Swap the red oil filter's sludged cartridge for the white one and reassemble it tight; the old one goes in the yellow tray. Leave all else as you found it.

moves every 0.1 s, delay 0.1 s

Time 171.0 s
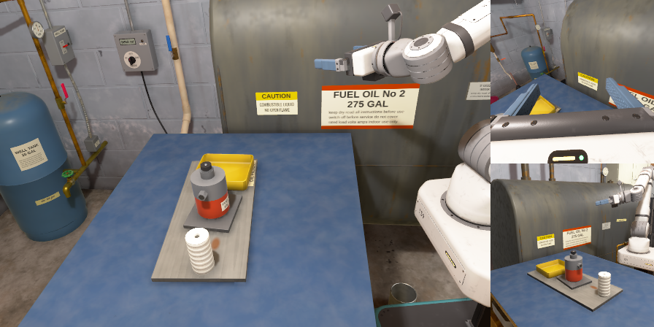C534 R543577469447519582584500554110e659531437

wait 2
R499500500498501501500
R498501500496502504500
R496502501493503506500
R495503501490505509500
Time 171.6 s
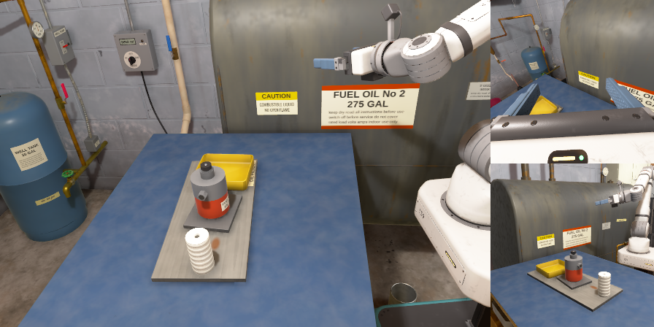C534 R542577469448521583585506552110e659531437

R494503501488507511500
R493504501486509513500
R491505500483510516500
R489507499481512519500
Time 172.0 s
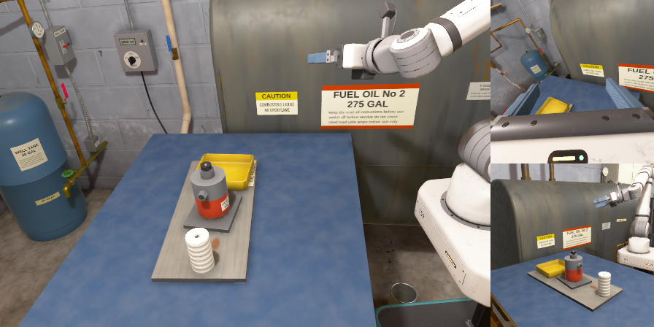C534 R539579470453529583587530539110e654529435

R487508499479514520500
R485508498478517522500
R485509497476519524500
R483510496475521525500
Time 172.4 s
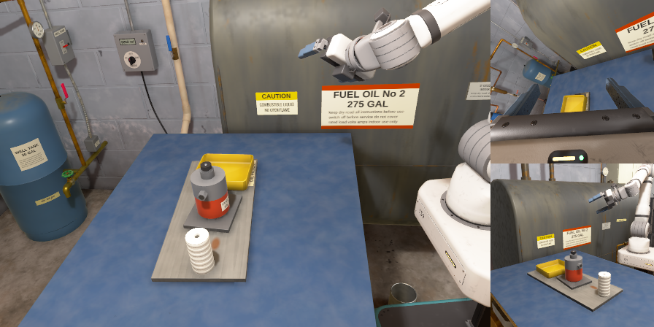C534 R534582469460543581577563504110e646527433

R481511495475523527500
R479512493475526527500
R477512491474528528500
R475512490474530528500
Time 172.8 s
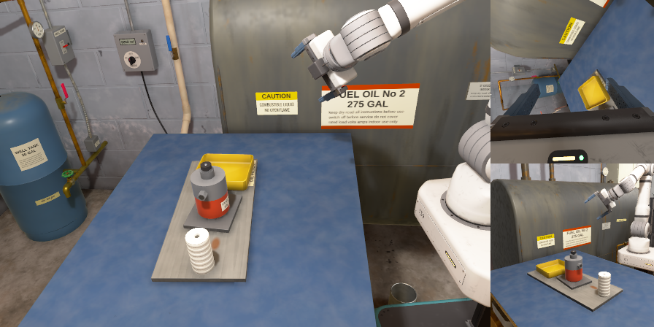C534 R524588465469562572534578447110e631525431

R474512490474532528500
R473512489474533527500
R471512488474535526500
R470512487474536525500
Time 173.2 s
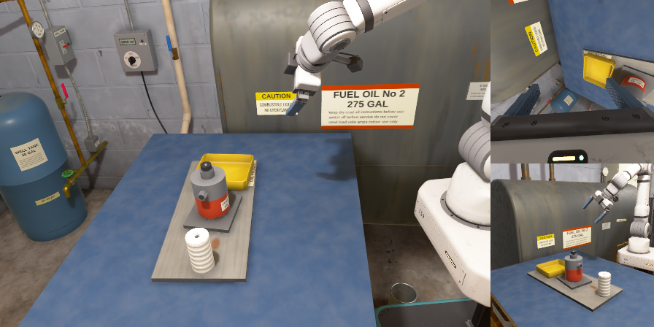C534 R514593461473576560480556420110e622524430

R469511487475536523500
R469509487475537521500
R468508488476537520500
R468508488477536518500
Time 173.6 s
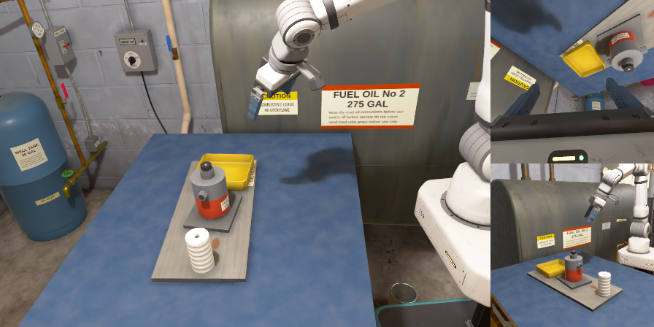C534 R501597455475587542425511434110e608526430

R469507488478535516500
R470505490478534514500
R471505491479532513500
R472504491481530511500
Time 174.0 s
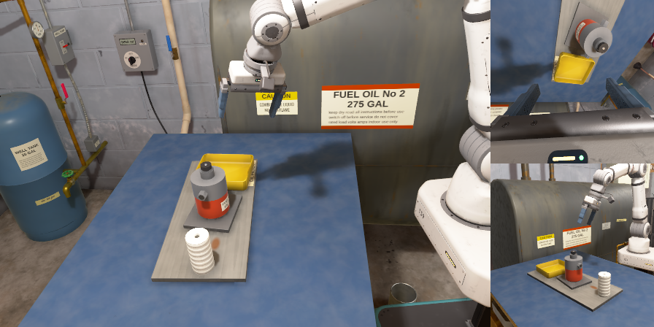C534 R487600450473593525404477483110e596528431

R475503492482527509500
R477502494484524507500
R480501495486522506500
R482501495487519505500
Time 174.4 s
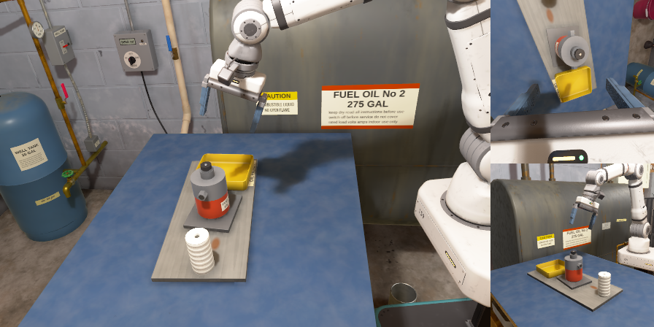C534 R476602446469595511411467533110e586532433

R485501496489516504500
R488500498491512503500
R492500498494509502500
R495500499496505502500
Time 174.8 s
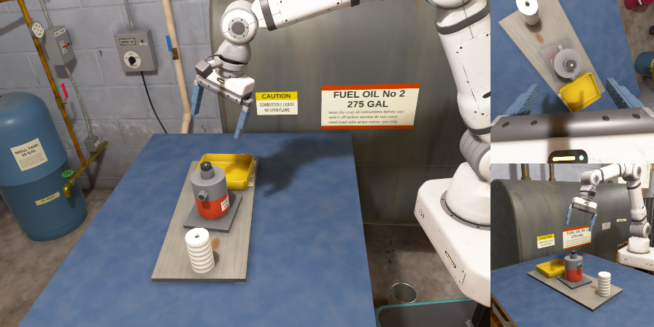C534 R471602444467594504420470552110e583533434

R498500499498502501500
hold
hold
R500500500500500500460
R498505501499504498460
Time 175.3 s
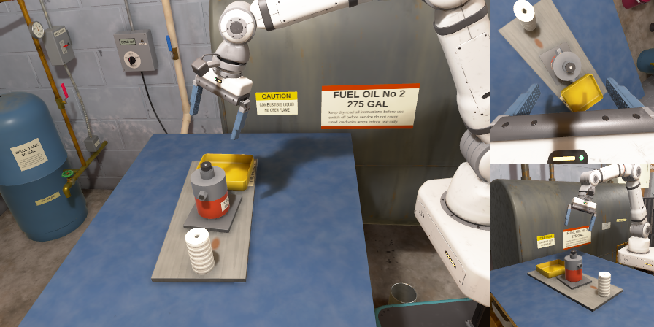C534 R470602444466594503422470556110e582534434

R495512501498509495460
R493518501497513492460
R492520502497515491460
R492520502496516491460
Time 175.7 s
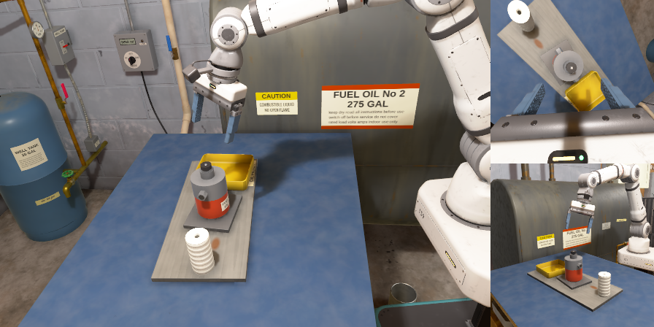C534 R468607444473596504428477565089e576537434

R492521502496517491466
R492521502496517491500
R492521501496516491500
R493519501496515492500
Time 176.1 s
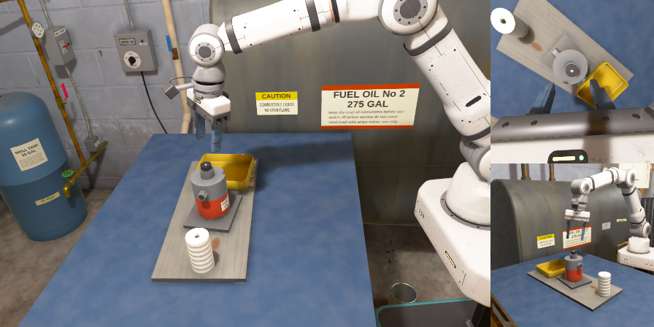C534 R465616445488599504444490582053e564544435

R493517501497513492500
R495512501498509494500
R497508500499506497500
hold
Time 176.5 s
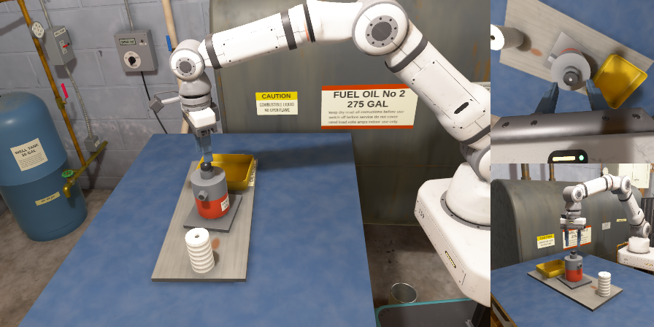C534 R461624445500600501461499592046e554553437

hold
hold
hold
R500508499500500500491
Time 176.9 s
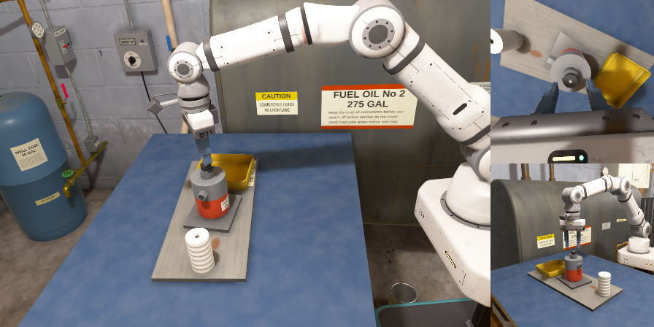C534 R461624445500600501463499593046e554553437

R501517498
R500518498
R501512499
R501506500
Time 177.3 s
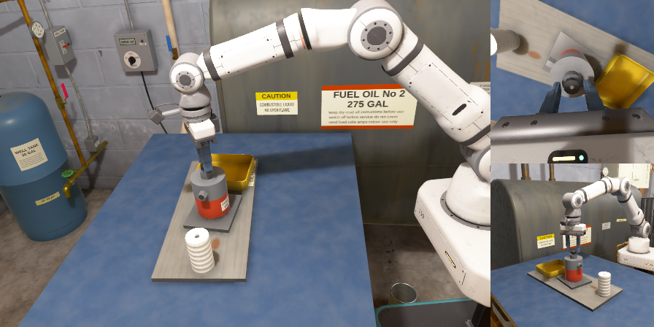C534 R462630445500600501463499593037e553554437

hold
R500500500
R500499500500500500463
hold
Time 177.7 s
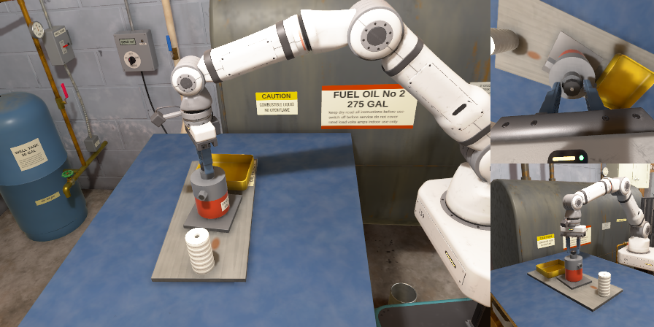C534 R462631445500600501463499593032e553554437

R500500500
hold
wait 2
R500500500500478500500
R500500500500456500500
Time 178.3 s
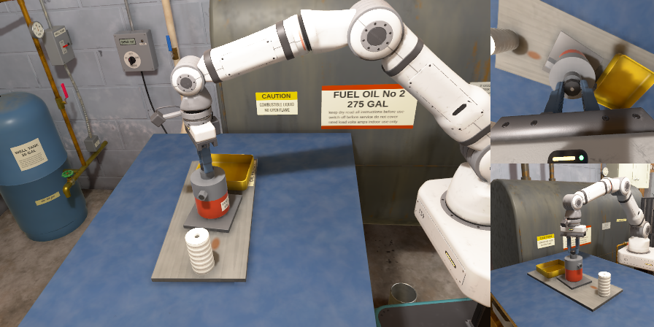C534 R462631445500600501463499593026e553554437

R500500500500447500500
R500500500500447500500
R500500500500447500500
R500500500500447500500
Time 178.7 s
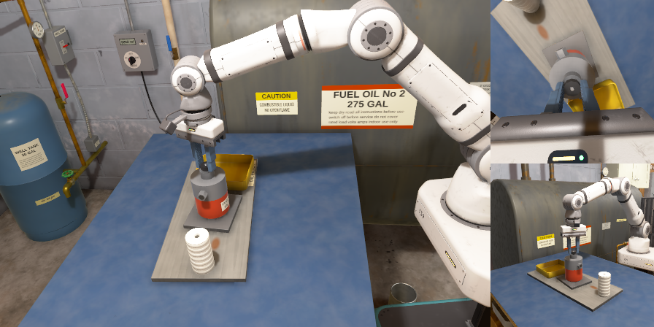C534 R462631445500600501411500546026e553554437

R500500500500447500500
R500500500500446500500
R500500500500446500500
R500500500500447500500
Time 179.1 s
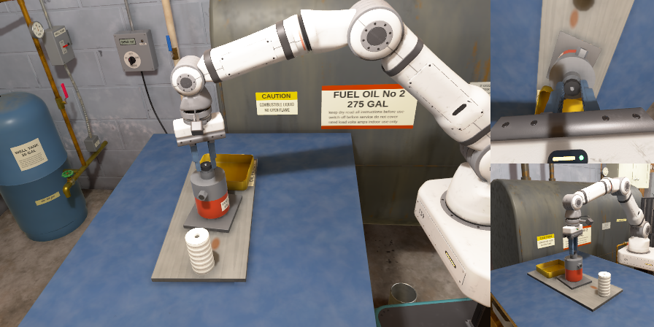C534 R462631445500600501405500468026e553554437

R500500500500447500500
R500500500500447500500
R500500500500447500500
R500500500500447500500
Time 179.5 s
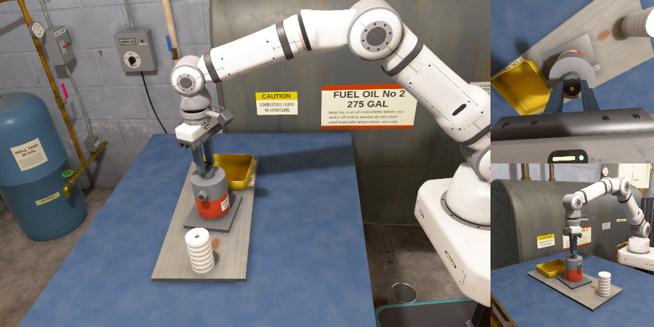C534 R462631445500600500456501410026e553554437

R500500500500447500500
R500500500500446500500
R500500500500446500500
R500500500500447500500
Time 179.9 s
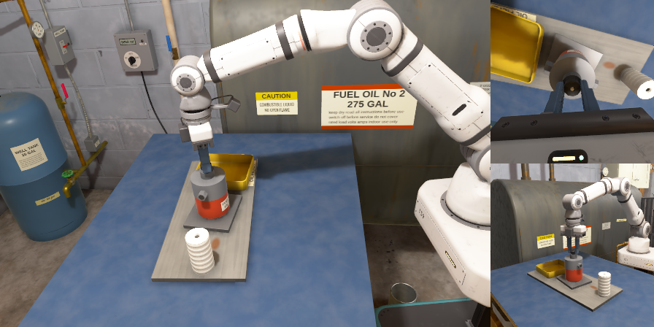C534 R462631445500600500533500406026e553554437

R500500500500447500500
R500500501500447500500
R500500501500447500500
R500500501500447500500
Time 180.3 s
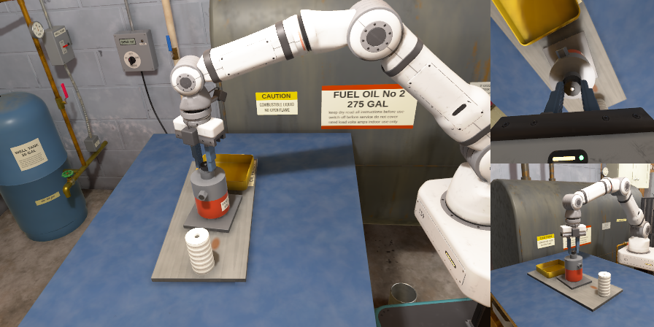C534 R462631445501600501590500457026e553554437

R500500501500446500500
R500500501500446500500
R500500501500447500500
R500500501500447500500
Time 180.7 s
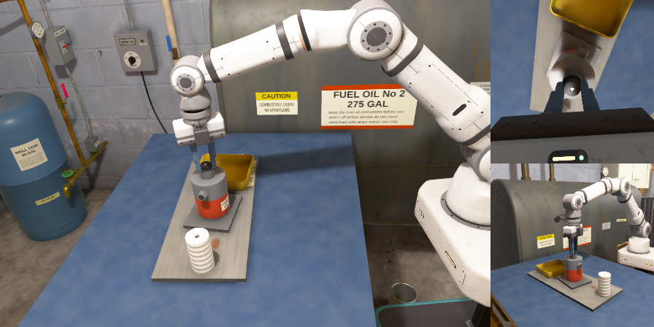C534 R462631445501600501594499535026e553554437

R500500501500447500500
R500500501500450500510
R500500500500469500500
R500500500500489500500
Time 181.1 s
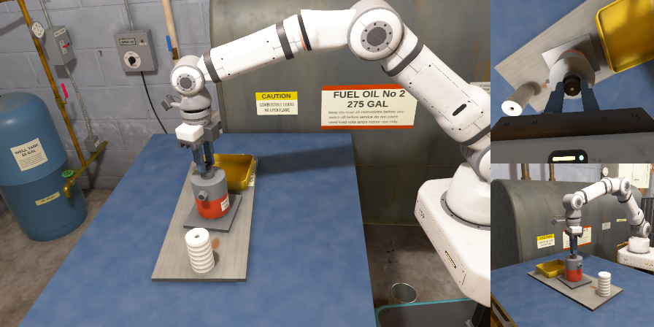C534 R462631445500600501543499590028e553554437

hold
hold
hold
R500499500500523500500
R500499500500546500500
